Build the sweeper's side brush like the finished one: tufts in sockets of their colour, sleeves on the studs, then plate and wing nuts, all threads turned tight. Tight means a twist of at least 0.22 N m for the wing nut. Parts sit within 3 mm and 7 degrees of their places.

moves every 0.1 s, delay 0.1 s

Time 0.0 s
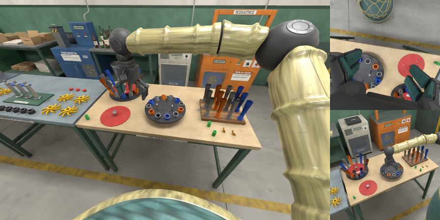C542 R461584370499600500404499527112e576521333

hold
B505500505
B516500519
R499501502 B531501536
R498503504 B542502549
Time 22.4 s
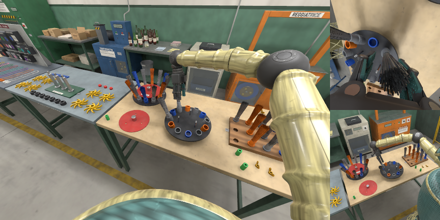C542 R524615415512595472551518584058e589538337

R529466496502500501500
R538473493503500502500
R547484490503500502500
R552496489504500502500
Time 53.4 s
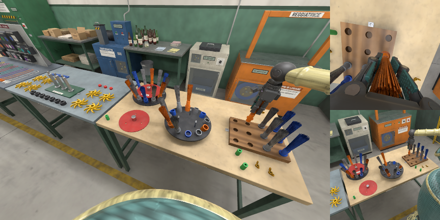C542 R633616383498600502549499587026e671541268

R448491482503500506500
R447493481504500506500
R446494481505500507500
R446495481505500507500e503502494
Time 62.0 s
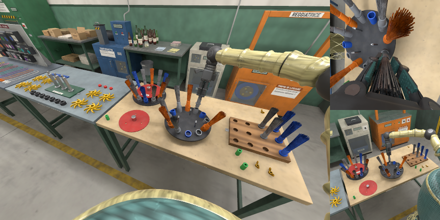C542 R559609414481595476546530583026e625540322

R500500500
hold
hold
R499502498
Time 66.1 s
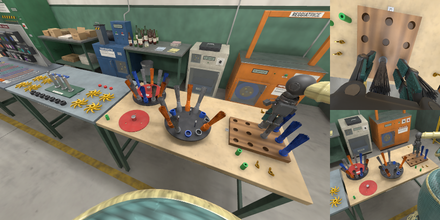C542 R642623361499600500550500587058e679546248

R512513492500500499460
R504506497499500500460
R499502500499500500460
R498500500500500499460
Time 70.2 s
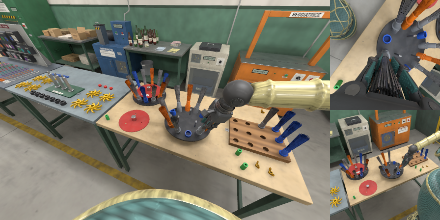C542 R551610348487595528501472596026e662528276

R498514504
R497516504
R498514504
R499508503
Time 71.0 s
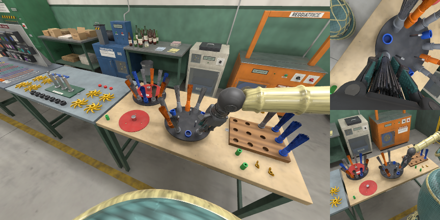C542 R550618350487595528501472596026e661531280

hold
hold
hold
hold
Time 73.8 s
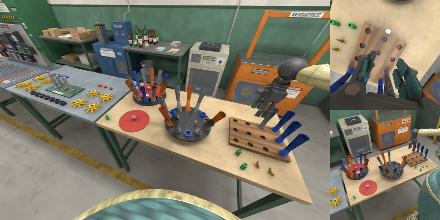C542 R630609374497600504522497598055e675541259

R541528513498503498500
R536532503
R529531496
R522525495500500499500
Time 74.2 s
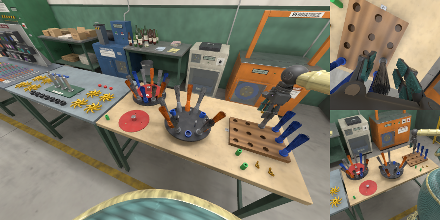C542 R648621379499600500525500597055e675546262

R513516497500500499460
R504508499500500499460
R500502499500500499460
R499500500500500499460
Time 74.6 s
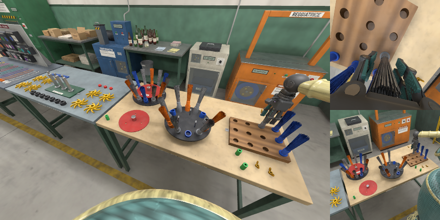C542 R654629378499600500525500597044e676549261

R499499500500500500473
hold
hold
hold
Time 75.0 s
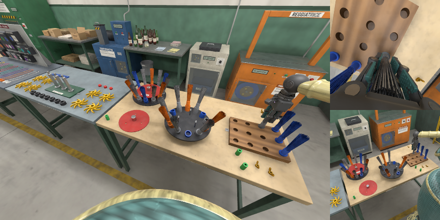C542 R654629378499600500525500597026e676549261

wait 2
R499490500
R499481500
R497474500
R493471500500500501500
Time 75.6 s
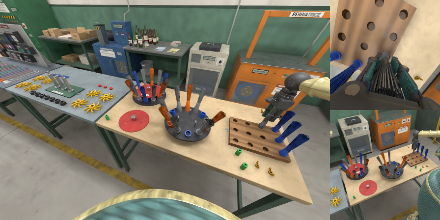C542 R654625378499600500525500597026e676548260

R481474500500500502500
R468480501500500503500e498496502
R457486502501500504500
R450491501501500505500
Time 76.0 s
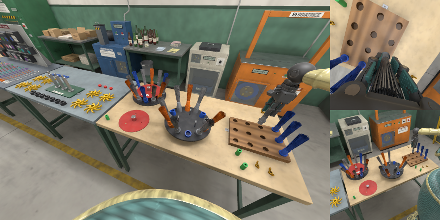C542 R647615378497600501525500597026e675544261

R447493501501500506500
R445494501501500507500
R445495501500500508500
R446495501500500508500
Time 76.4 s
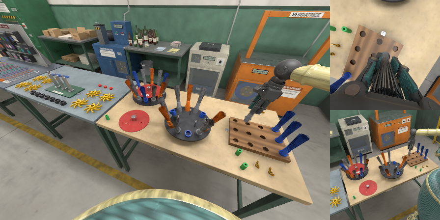C542 R624611378489599502525501597026e673542265

R446495501501500508500
R446495501501500507500
R446495501501500507500
R446495502501500507500
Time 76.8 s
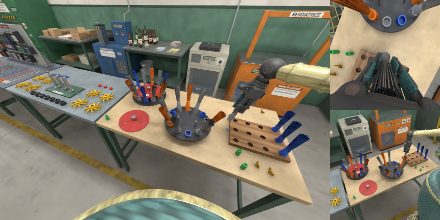C542 R601610378478598503525503597026e669541271

R451497501501500506500
R458499501501500504500e492501516
R469501501501500503500
R480503501
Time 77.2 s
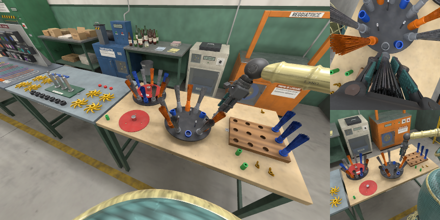C542 R580608379471596504524504597026e665539278

R491502500500500502500
R497500500500500501500
hold
hold
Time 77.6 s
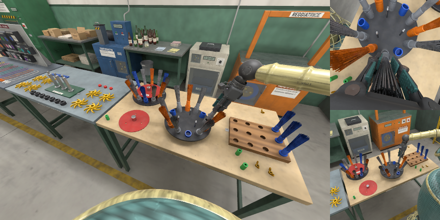C542 R574609379469595504524504597026e664540281

R498503500
R497507499
R496511500
R495514500
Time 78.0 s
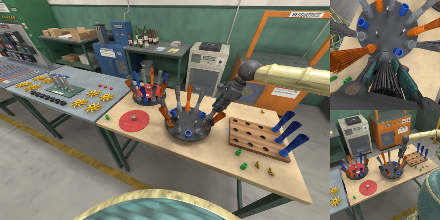C542 R574611379469595504524504597026e664540281

R494516500
R495514500
R497508500
hold
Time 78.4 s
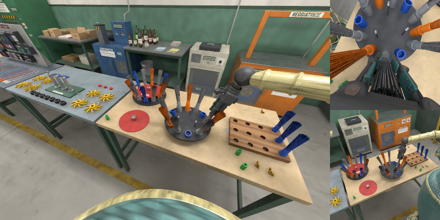C542 R572617379469595504524504597026e663543283

hold
R499501500500500500531
hold
hold
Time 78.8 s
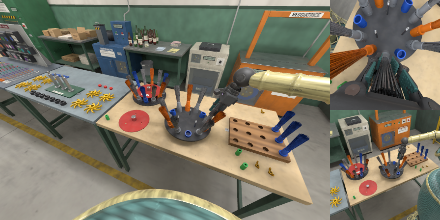C542 R571618379469595504524504597030e663543283

hold
hold
hold
R504497499
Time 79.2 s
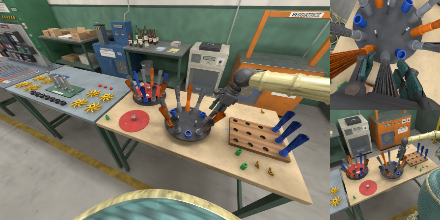C542 R571618379469595504524504597058e663543283

R512493497
R523488494
R534483491500500499500
R542484486499500498500
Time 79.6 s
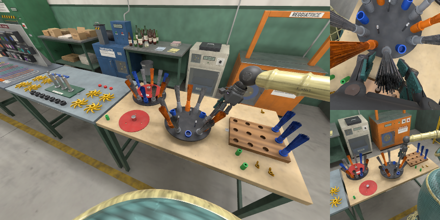C542 R579614377469595504524504597058e666543279

R546490479499500496500
R546498473499500494500
R545504468499500493500
R544507466499500493500
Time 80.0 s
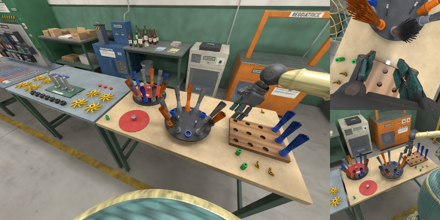C542 R599611368475597504525503597058e673543264

R543507465498500493500
R542505464498500492497e513511460
R542502464498500492497e512513459
R543499465498500492500
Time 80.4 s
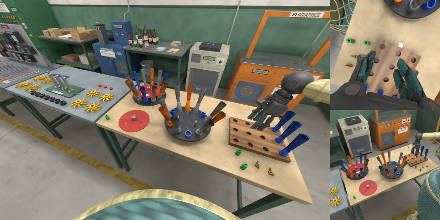C542 R618614353485599503525501597056e680547246

R543498466499500493500
R544503468499500493500
R544511471498500493500
R542520477498500495500
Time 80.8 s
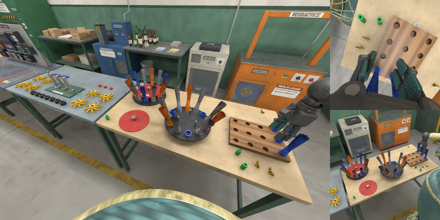C542 R638614339495600502526500597055e684553227

R538528484499500496500
R531530489
R522524493
R513515496500500499460
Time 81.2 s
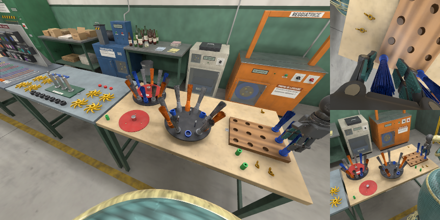C542 R654626332499600501526500597055e686560216

R505507499500500499460
R500502500500500499460
R499500500500500500472
hold
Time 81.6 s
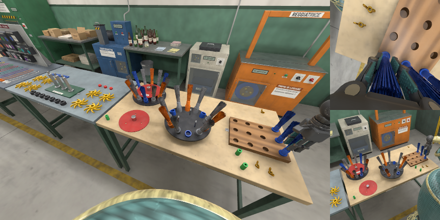C542 R656629331500600501525499597026e686562214

hold
hold
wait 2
R499490500
R499479500
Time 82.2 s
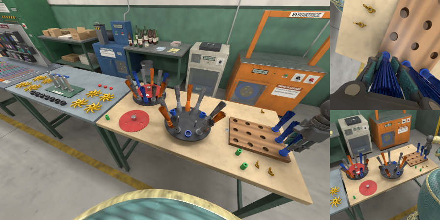C542 R656629331499600501526500597026e686562214

R498466501
R497457501499500499500
R496451502499501498500
R495448503499501498500e498486509
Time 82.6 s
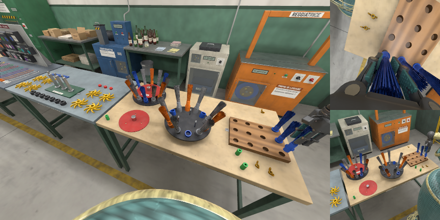C542 R656613332500600500526500597026e685559214

R491447504498501499500e498485512
R487448506498502499500e496478517
R482449510498502498500e495474520
R476451512e493472524
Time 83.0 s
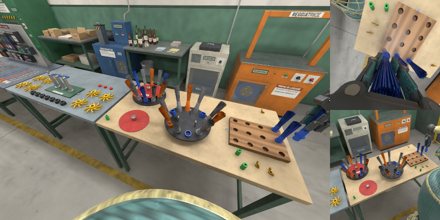C542 R651590334502600499528501596026e684552219

R470457515499502498500
R465462518499502498500
R460470521498502498500
R455478523498502498500
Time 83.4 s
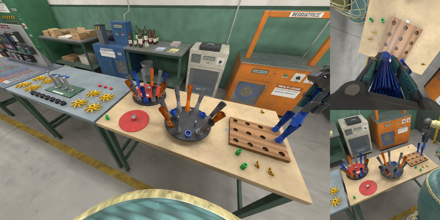C542 R638572341505600497530502595026e680539231

R452487524499502498500
R452493525499502498500
R452497525499502498500
R451500525499502499500e479482541
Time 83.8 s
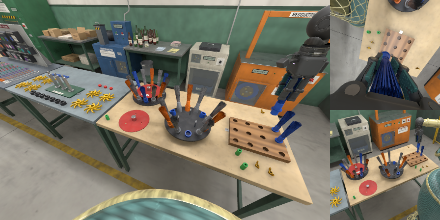C542 R617567351508599494534503594026e672525248

R451502525499502499500
R451503526499502498500
R451504526500502498500
R451504525500502498500
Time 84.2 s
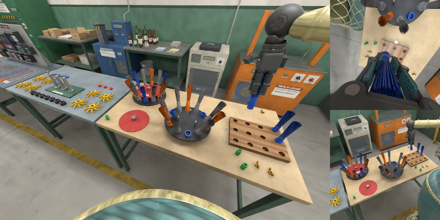C542 R595568362511599491537504593026e661516266

R451505524499502498500
R452505525499502498500e466491542
R452506526499502498500
R452507525499502498500
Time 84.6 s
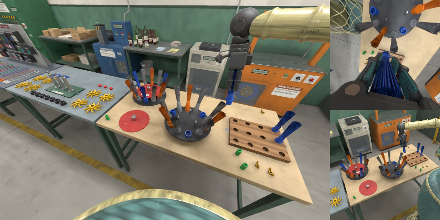C542 R574570373514598489540505592026e646510285

R451507524500502498500
R452507525500502498500
R452509525499502498500
R452510525499502498500
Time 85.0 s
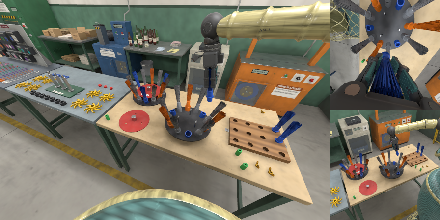C542 R553574383517598486543505590026e628508302

R452510525500502498500
R452511525500502498500
R453513524
R454515524500501499500
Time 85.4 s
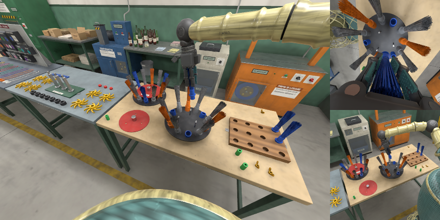C542 R531579394520597484546505589026e607509316

R456519523500502498500
R457524522500502498500
R462532519500501498500
R469538515500501498500
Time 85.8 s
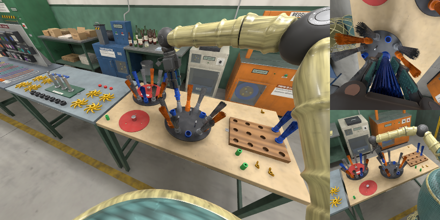C542 R511588403522596482548505587026e586515328

R481540509
R491538503500501500500
R499531499
R503522498
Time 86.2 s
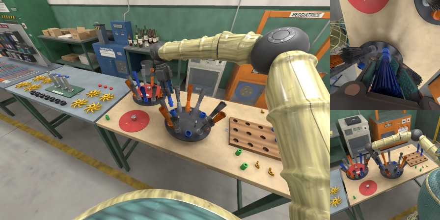C542 R504605406524595481550505587026e576525335

R503510498
hold
R500500500500500499500
hold
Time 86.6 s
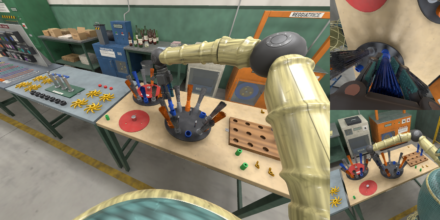C542 R505610406524595482550504587026e577527336

hold
R501502499
R503506498
R504511498
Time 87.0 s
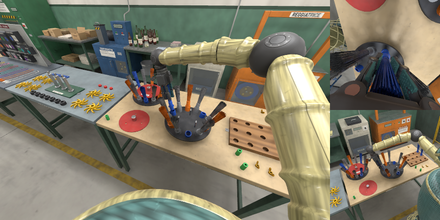C542 R505611406524595481550504587026e576528336

R504515497
R504516496
R504514497
R503508498
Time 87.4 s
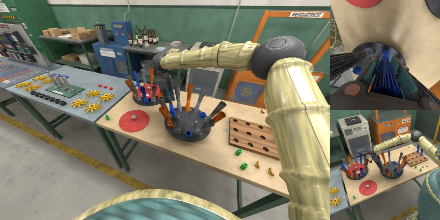C542 R507617404525595481550504587026e578530337

hold
hold
R500501500500500500531
hold
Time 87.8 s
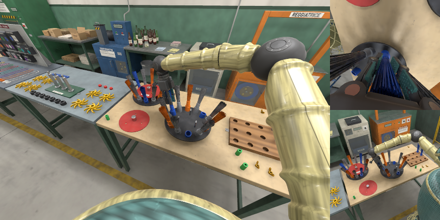C542 R507618404524595482550504587026e579531337

R500500500
hold
R500498499
R503491498
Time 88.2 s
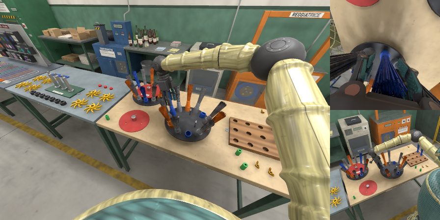C542 R507618404524595482550504587058e579531337

R507482497
R511470495
R515462493
R521457491501500501500
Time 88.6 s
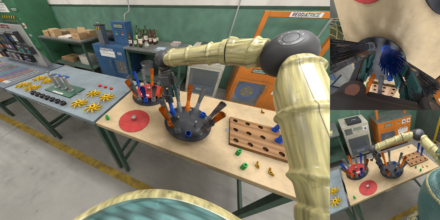C542 R511609403524595482550504587058e582526334

R525457490501500502500
R532459488501500502500
R537465486501500502500
R541473484
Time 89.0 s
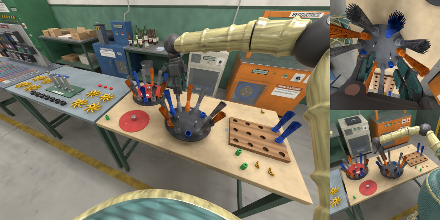C542 R523591398522596484549503587058e594516326

R545480484501501502500
R548488484501501502500
R550494483501500502500
R550501483501500502500
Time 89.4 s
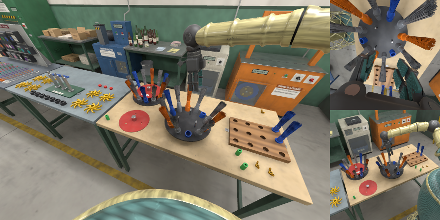C542 R544583391519597486550503587058e613511314

R550505484501500502500
R549509484502500502500
R549510484502500503500
R549510484501500503500
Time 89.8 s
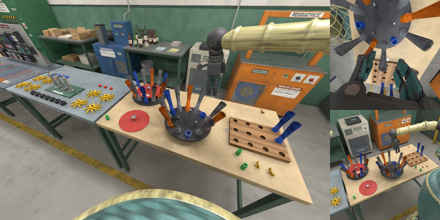C542 R566586384515598489550502587058e633512301

R549512484501500502500
R548513484502500502500e537518468
R547513484502500502500
R548515484502500502500
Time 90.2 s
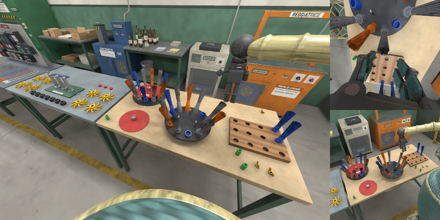C542 R588591378511599492549502587058e650519287

R548515484502500502500
R547516484501500503500
R547516485501500502500
R547518485502500502500
